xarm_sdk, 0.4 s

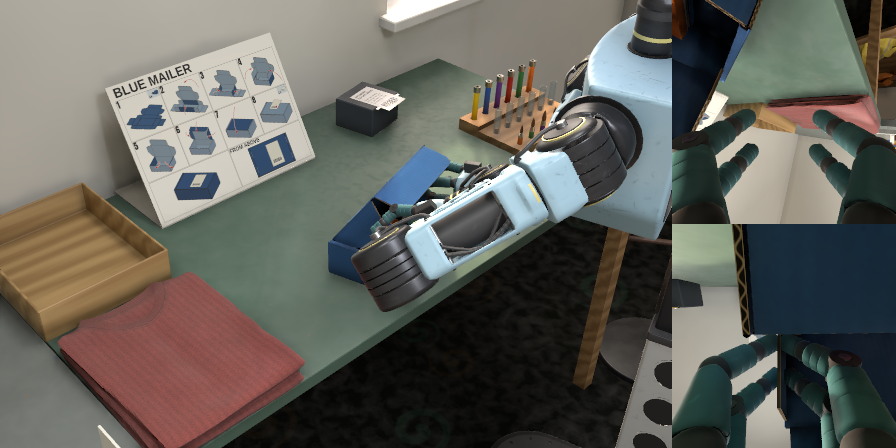R 438 -110 916, 99 0 -14, 0 100 1, 0, tips 19 -10 129, 19 3 129, -19 6 130, -19 -8 131. L 375 174 950, 73 31 -60, -54 81 -23, 50, tips 18 33 131, 19 -33 131, -19 -33 131, -19 33 131. Base. Camera -128 1197 1807, 41 -70 -58, -86 -51 0
right.set_servo_cartesian([438.2, -109.9, 915.6, 175.8, 82.1, 175.9])
right.set_gripper_position(0)
right.move_thumb(18.6, -10.1, 128.9)
right.move_index(18.6, 3.4, 128.9)
right.move_middle(-18.6, 5.5, 130.2)
right.move_ring(-18.6, -7.7, 130.9)
left.set_servo_cartesian([374.6, 174.4, 950.2, -159.3, 49.8, -130.5])
left.set_gripper_position(378)
left.move_thumb(18.5, 33.0, 130.9)
left.move_index(18.6, -32.8, 131.3)
left.move_middle(-18.6, -32.8, 130.8)
left.move_ring(-18.6, 32.8, 130.9)
base.move(0.0, 0.0, 0.0)

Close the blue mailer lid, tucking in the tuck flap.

right.set_servo_cartesian([438.9, -110.1, 915.1, 176.5, 82.2, 176.6])
right.move_thumb(18.7, 1.2, 124.0)
right.move_index(18.6, -13.0, 119.6)
right.move_middle(-18.6, -14.6, 118.2)
right.move_ring(-18.6, 17.8, 115.1)
left.set_servo_cartesian([386.0, 170.0, 1005.6, -170.1, 25.0, -113.7])
left.set_gripper_position(379)
left.move_thumb(18.5, 33.1, 131.0)
left.move_index(18.6, -33.3, 130.9)
left.move_middle(-18.6, -32.6, 130.6)
left.move_ring(-18.6, 32.9, 130.9)
